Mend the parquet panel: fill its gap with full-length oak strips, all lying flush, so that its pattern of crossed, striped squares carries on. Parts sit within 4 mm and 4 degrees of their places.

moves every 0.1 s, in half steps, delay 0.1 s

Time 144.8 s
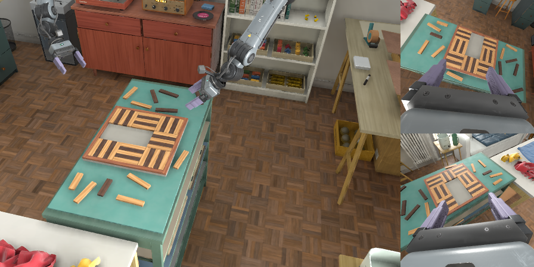C542 R368727605559557443437487423094e332625693 L498721549428568509509495600094e583623591

hold
R501490494500502500500 L505488498
R504474484500506500500 L514468496500498500500
R511454465501512498500 L530442491499496502500
R516438443503520499460 L547422490499494502500
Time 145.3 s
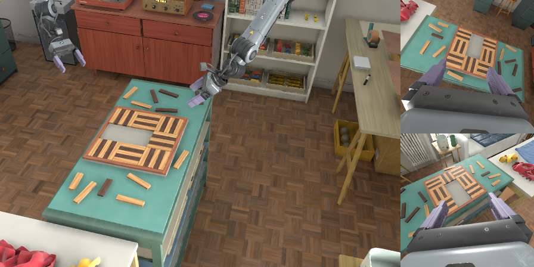C542 R368724604558557441436487425094e331623693 L500718548427568509508496600094e585621592

R522438423503528499460 L563416485500492504500
R527450410501532498460 L575422480500490504500
R528470404502534497500 L581440481500488504500
R528486401502536497500 L582456480500488504500
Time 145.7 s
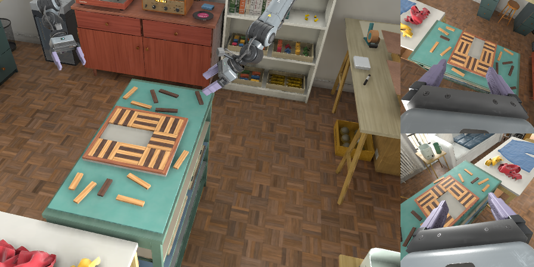C542 R374711585544558431420490441090e331622692 L515699544425566503501497600094e596612601

R527494403501536498461 L581468481500490504500
R527498403501536498500 L582468480498490503500
R527498403501536498500 L582468480498488503500
R528498404501536498500 L582468480498488503500
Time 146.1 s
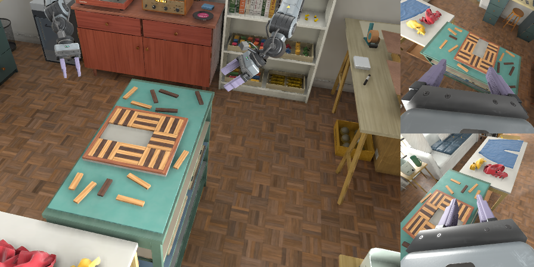C542 R380710563525558422407493465044e335635682 L534691540423564495492497600094e604609610

R527498403501536498500 L582470480498490503500
R527498403502536497500 L582468477497490505500
R528498405502536497500 L582468480500488504500
R526498404501536498500 L581468481498488503500
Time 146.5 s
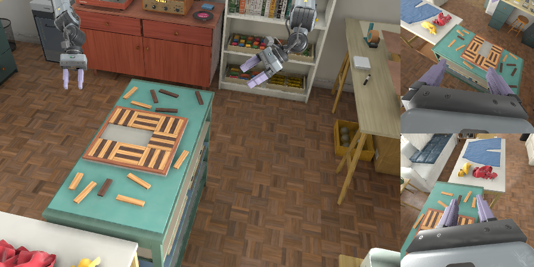C542 R385709544507558419401495488044e345649666 L550685536422561489485499599094e608607616

R527498403499536497500 L582468480498488503500
R528498404499536497500 L582470480498488503500
R526498404499536497500 L575472480498490503500
R526498404499536497500 L564474483498492503500
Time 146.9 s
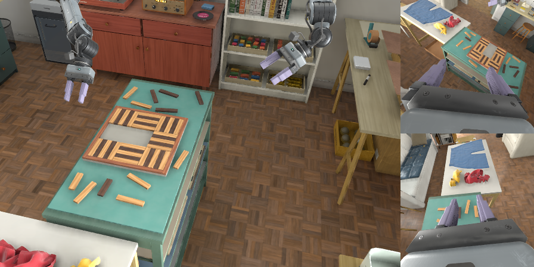C542 R392709520484559421402498519044e361658647 L570677531422559480474499597094e610606619

R524498412499532497500 L548480488499494502500
R522498423498528499500 L532488492500496500500
R513498443500522500500 L515496497500498500500
R509498464500514500500 L505500498
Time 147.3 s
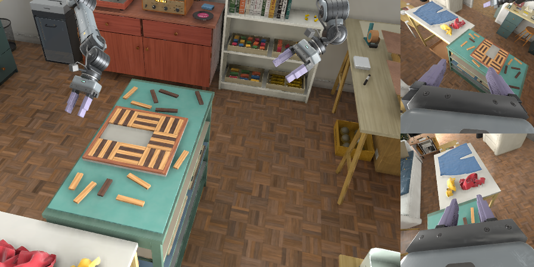C542 R397709502467559426409500541044e382657627 L580673529422557476471500596094e609605618

R501500482500508500500
hold
hold
hold
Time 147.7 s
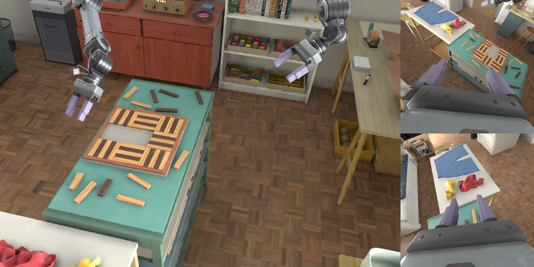C542 R398708498463559428411500546044e390655621 L580673529422557476470500596094e609605618

hold
R500502500 L500502500
R500508500e500508500 L500508500e503502504
R502516501e500518500 L500514500e503512504
R502524501e500524500 L500522500e503524504
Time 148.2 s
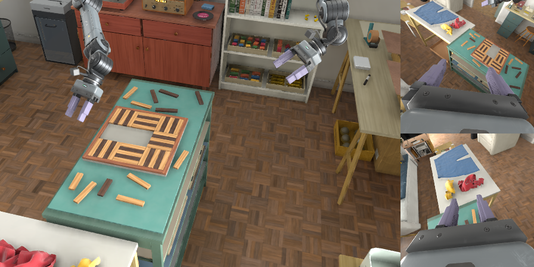C542 R398709498463559428411500545044e390655621 L580674529422558476471500596094e609605618

R500530500e500530500 L500532500e501532503
R498536499e500538500 L500536500e501538503
R500544500e500542500 L500544500e501542503
R500550500e503544499 L500550500e500546500
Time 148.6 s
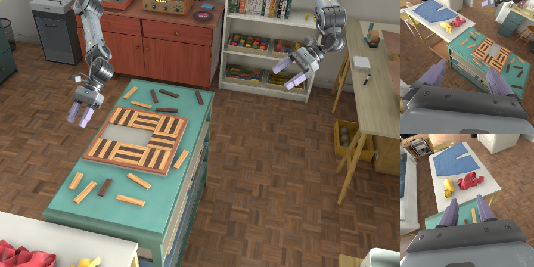C542 R398717498463559428411500545044e390662621 L580682529422557476470500596094e609612618

R500552500e505544498 L500552500e500548500
R500550500e504544500 L501548498e500546500
R500546500e502542501 L501546498e502544501
R500542500e500542500 L500544500e501542503
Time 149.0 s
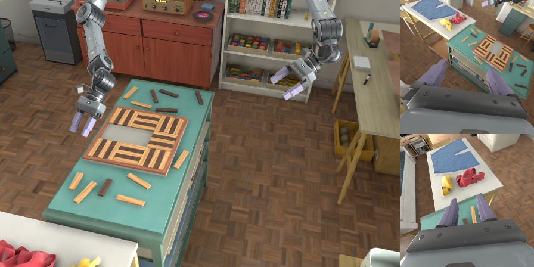C542 R398729498463559428411500545044e391672621 L580693528422557476470500596094e609622618

R500540500e500542500 L499542502500500500500e501542503
R500538500e500540500 L500538500e501542503
R500540500e500540500 L500540500e502540501
R500540500e500540500 L500540500e502540501
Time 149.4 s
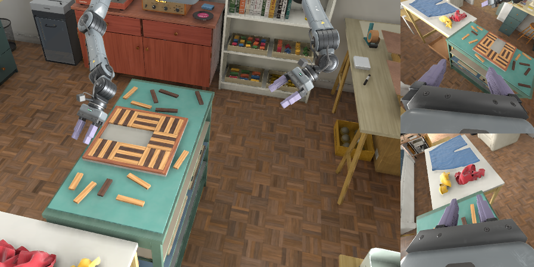C542 R398738498463559428411500545044e391681621 L580703529422557476470500595094e609632618

R500540500e500540500 L500540500e500542500
R500540500e500540500 L502540501e500542500
R500538500e500540500 L500538500e502540501
R500538500e498540499 L500536500e502538501
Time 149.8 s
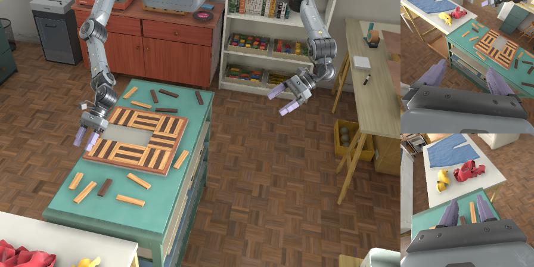C542 R398747498463559428411500545044e391690621 L580712529422557476470500595094e609641618

R500540500e500542500 L500540500e500540500
R500540500e500540500 L500542500e500542500
R500542500e500540500 L500542500e500542500
R500540500e500540500 L500540500e500540500
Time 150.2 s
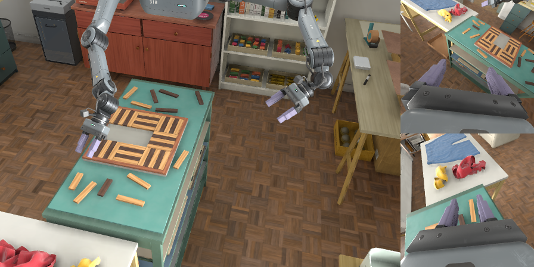C542 R398756498463559428411500545044e391699621 L580721529422557476470500595094e609650618

R500540500e500540500 L500540500e500540500
R500538500e500540500 L500538500e500538500
R500538500e500540500 L501538498e500538500
R500540500e500540500 L499540497e500540500
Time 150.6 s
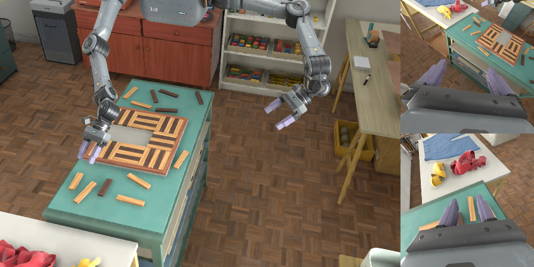C542 R398764498463559428411500545044e391708621 L580729529422557476470500596094e609659618

R500540500e500540500 L500540500e502542501
R500540500e500540500 L499542502e501542503
R500540500e500540500 L500542500e501542503
R500540500e500540500 L500540500e500540500
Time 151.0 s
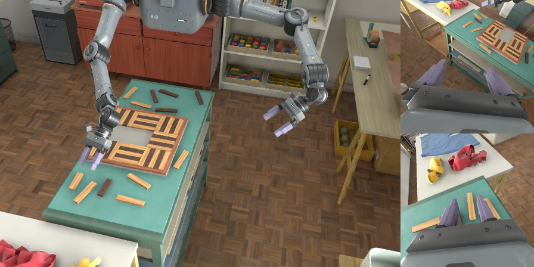C542 R398772498463559428411500545044e391717621 L580737529422557476470500595094e609668618

R500540500e500540500 L500538500e500540500
R500540500e500540500 L500538500e502540501
R500540500e500540500 L500540500e502540501
R500534500e497540501 L500536500e501538503
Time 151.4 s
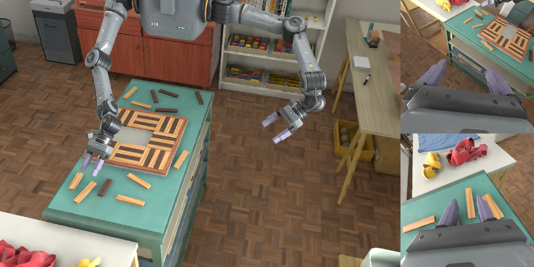C542 R398783498463559428411500545044e391726621 L580747529422557476470500595094e609677618

R500528500e495538502 L500528500e501538503
R500520500e496528500 L500520500e501528503
R500512500e500514500 L500512500e500514500
Re502504501 L501504498
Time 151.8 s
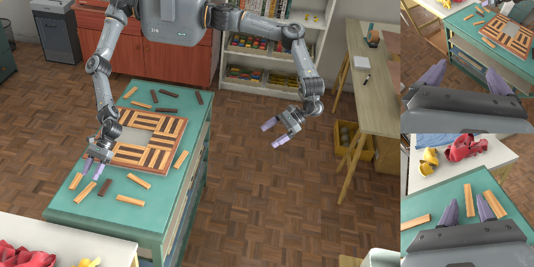C542 R398788498463559428411500545044e390734621 L580753529422557476470500595094e609684619

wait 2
R500502500
hold
R500502500
R497508496
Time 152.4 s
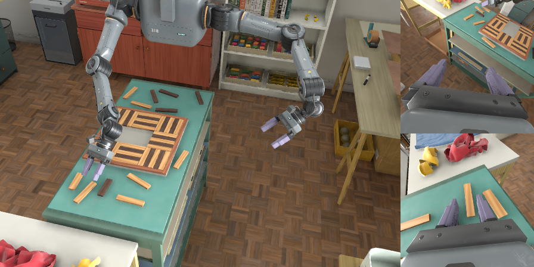C542 R398788498463559428411500545044e390735621 L580753529422557476470500596094e609685618

R494516494
R493524492
R490532492
R490534492
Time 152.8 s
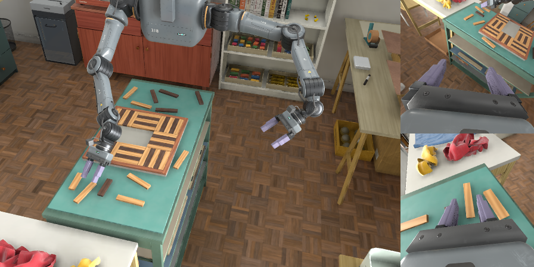C542 R397792497463559428411500545044e392734620 L580753529422557476470500596094e609685618

R494534494
R497528496
R501518498
R500508500
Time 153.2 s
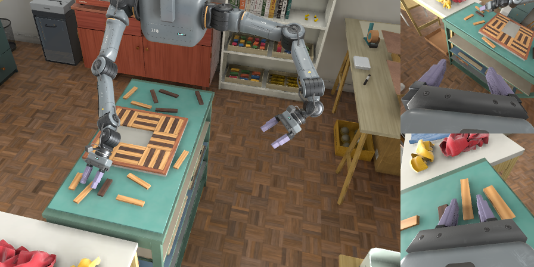C542 R395799496463559428411500545044e398734618 L580753529422557476470500596094e609685618

hold
hold
hold
hold
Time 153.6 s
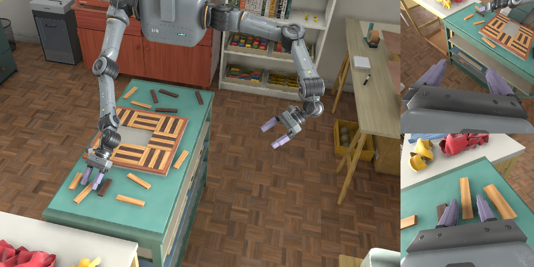C542 R395800496463559428411500545044e399734618 L580753529422557476470500596094e609685618

R500504500
R500506500
R500506500
R501506498
R500508500
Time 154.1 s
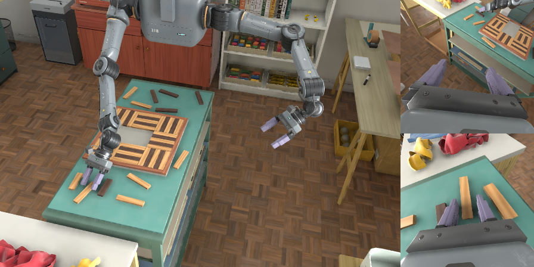C542 R395801496463559428411500545044e400733617 L580753529422557476470500596094e609685618

R501510503
R501500503500500500500
hold
hold
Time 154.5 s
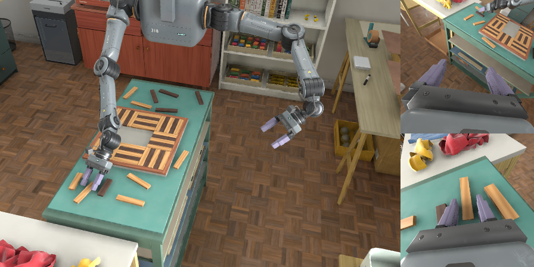C542 R395801495463558428411500545044e400733617 L580753528422557476470500596094e609685618

hold
hold
hold
R502496501
R502490501500500500474
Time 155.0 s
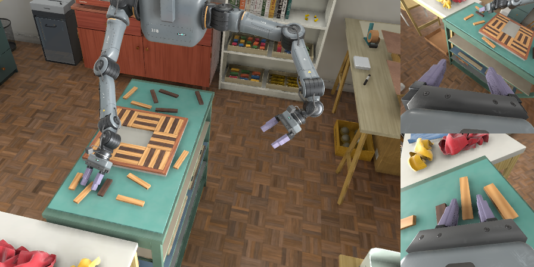C542 R395801495463559428411500545044e400733617 L580753529422557476470500596094e609685618

R499492502
hold
hold
hold
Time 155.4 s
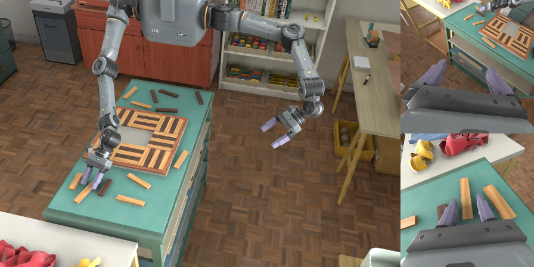C542 R395799496463559428411500545040e399734618 L580753529422557476470500596094e609685618

hold
hold
hold
R500484500500500500494
R500466500
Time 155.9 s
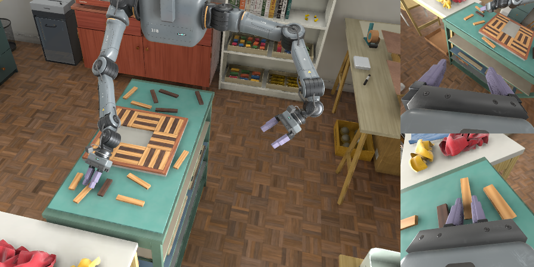C542 R395799496463559428411500545023e399734618 L580753529422557476470500596094e609685618

R498450499
R498442499
R501448498
R500462500
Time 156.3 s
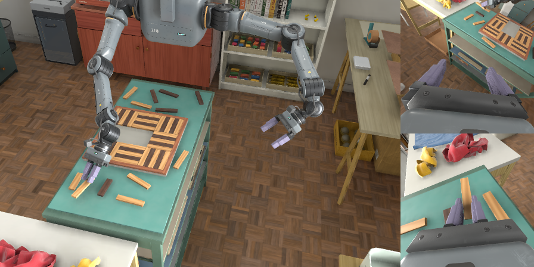C542 R395789496463559428411500545022e392733619 L580753529422557476470500596094e609685618

R500478500
hold
hold
hold
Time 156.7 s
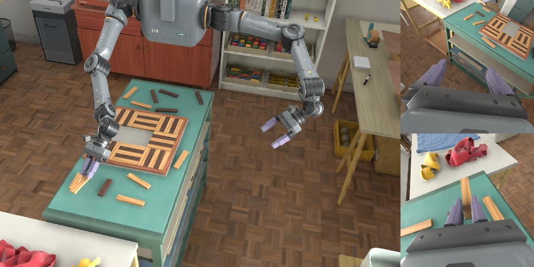C542 R395784496463559428411500545022e389732620 L580753529422557476470500596094e609685618

hold
B499503496
B497507488
B494512479
B492518471
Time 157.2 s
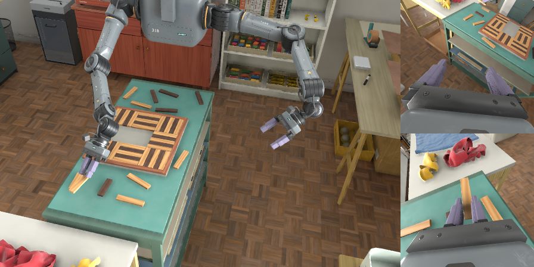C542 R394784496462559428411500546022e390732621 L579753528421557476471500596094e610685616

B490523464
B488528456
B487532449
B486535443
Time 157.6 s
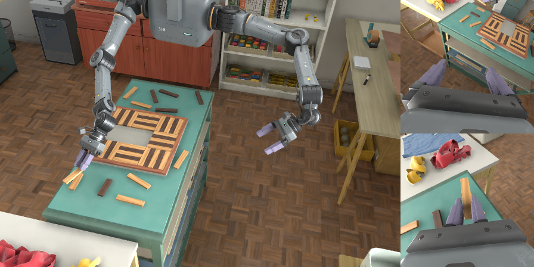C542 R385784509455559433417500556022e394732633 L572753519419557486483500598094e612685604

B484539438
B483543432
B482545428
B482547425
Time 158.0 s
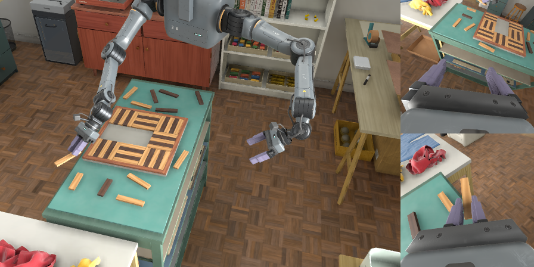C542 R372784532443559443429500571022e405732652 L558754506418557502502500600094e613685582

B481549422
B481550420
B480551419
B480551419
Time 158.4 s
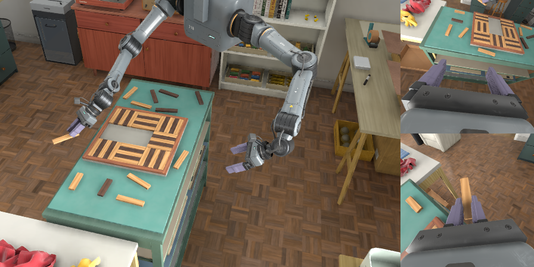C542 R363784563431559458448500586022e423732672 L537753494421557521526500597094e609685554

B481550420
B482549422
B482547424
B482545428
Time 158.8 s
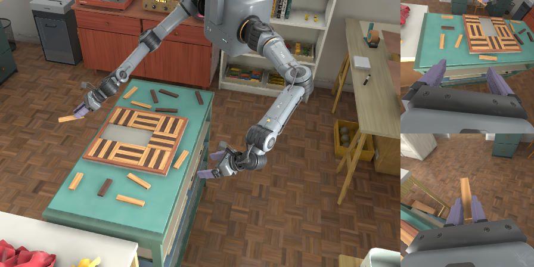C542 R361784597422559476471500596022e446733688 L513753487428557540548500587094e597685528

B483542433
B484539438
B486535443
B487531450
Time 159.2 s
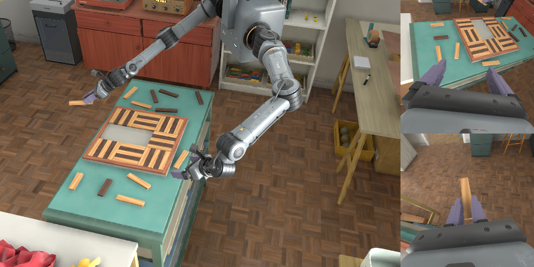C542 R366784625419559493492500600022e468733696 L492753486438557554566500575094e583685508

B489527457
B491522464
B492517472
B494512480
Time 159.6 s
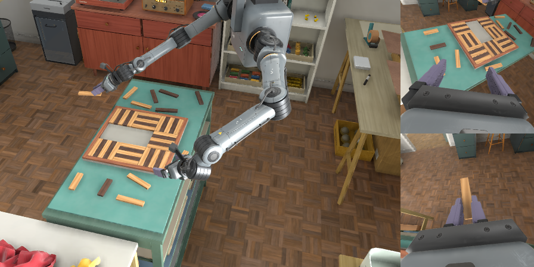C542 R373784643419559504506500600022e484733699 L477753487446557562576500566094e571685497

B497507488
hold
hold
R499500502
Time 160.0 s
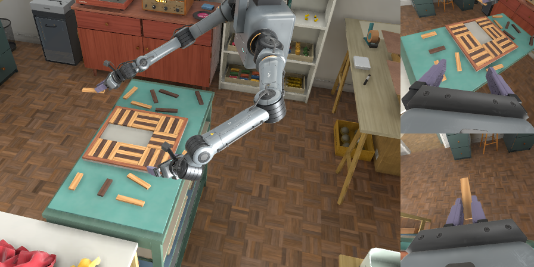C542 R375784648419559508510500600022e488732700 L473753488449557564578500562094e567685494

hold
hold
hold
R507498495500496500500
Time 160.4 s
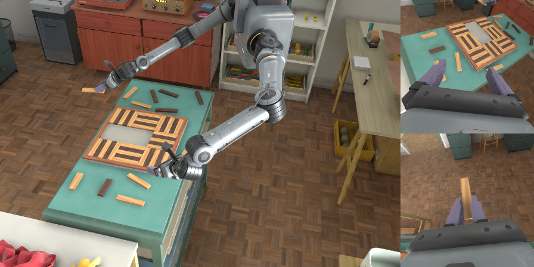C542 R375784648419559508510500600022e488732700 L473753488449557564578500563094e567685494

R517496486500492500500
R531496474500484500500
R544496458501476498500
R558498450499468497500
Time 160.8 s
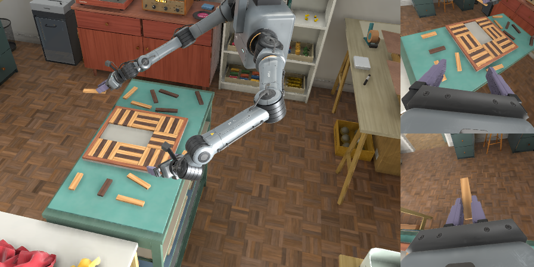C542 R379783645419558502503500600022e489734703 L473753488449557564578500563094e567685494

R564496442499464497500
R568498439501464498500
R569498438501462498500
R571502439499462497500
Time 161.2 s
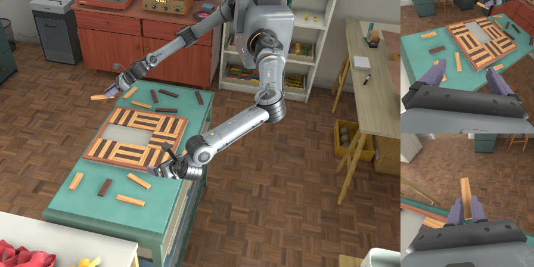C542 R392782633422560482478499597022e493737711 L473753488449557564578500563094e567685494

R568500439499462497500
R568500439501462498500e511510509
R569500438501462498500
R572500437501462498500
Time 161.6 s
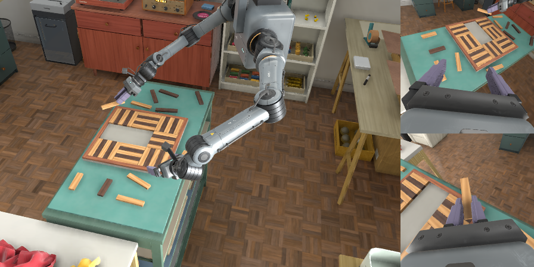C542 R406783621430561463454500589022e495739715 L473753488449557564578500563094e567685494

R571500439502462497500
R570500440502464497500
R570500440501464498500
R571504439501462498500
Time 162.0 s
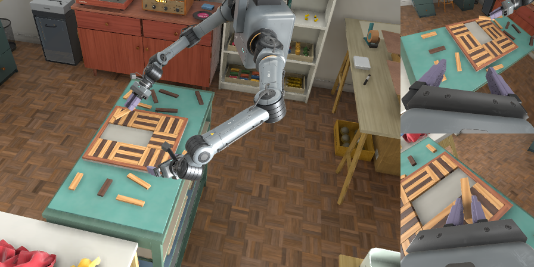C542 R424783606446563444428500569022e495739715 L473753488449557564578500563094e567685494

R570510440501462498500
R570516440501464498500
R570522440503464499500
R563524448503466499500
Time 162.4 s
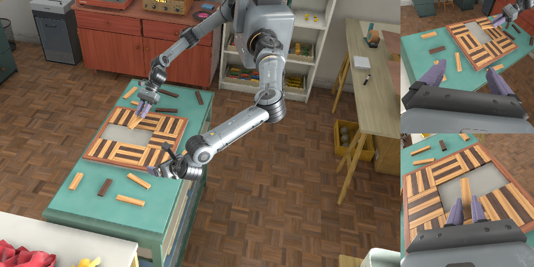C542 R440785592464564432411500546022e494739710 L473753488449557564578500563094e567685494

R551524458501472498500e500506470
R537516470500482500500
R523512483500488500500
R509506491
